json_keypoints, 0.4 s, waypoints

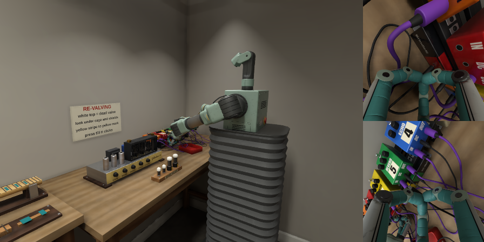R 572 -317 121, 63 0 -78, -78 0 -63, 1, tips 0 -8 129, 8 2 134, -8 2 134. L 632 -99 25, 57 -1 -82, 82 -2 57, 0, tips 0 5 129, 8 -5 133, -9 -5 133. Base. Camera -266 1106 482, 54 -82 -17, -84 -55 1
{"right": {"points": [496.4, -316.9, 214.3, 579.8, -317.0, 127.4, 563.7, -316.9, 114.3], "thumb": [0.0, -8.1, 129.0], "index": [8.1, 1.8, 134.0], "middle": [-8.3, 2.5, 133.6]}, "left": {"points": [563.7, -98.2, 123.2, 640.5, -99.2, 30.5, 623.9, -98.8, 18.9], "thumb": [0.0, 4.7, 129.1], "index": [8.1, -5.4, 132.8], "middle": [-8.8, -4.7, 133.3]}, "base": [0.0, 0.0, 0.000]}

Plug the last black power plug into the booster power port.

{"right": {"points": [496.6, -316.8, 214.2, 579.9, -316.9, 127.3, 563.9, -316.8, 114.3], "thumb": [0.0, -2.0, 125.1], "index": [-10.3, -5.9, 118.4], "middle": [9.0, -5.0, 118.3]}, "left": {"points": [572.4, -97.8, 125.7, 652.7, -98.8, 35.5, 629.9, -98.3, 19.4], "thumb": [0.0, -6.3, 121.1], "index": [-13.9, 7.6, 111.9], "middle": [13.2, 7.3, 112.3]}, "base": [0.2, 0.2, 0.000]}
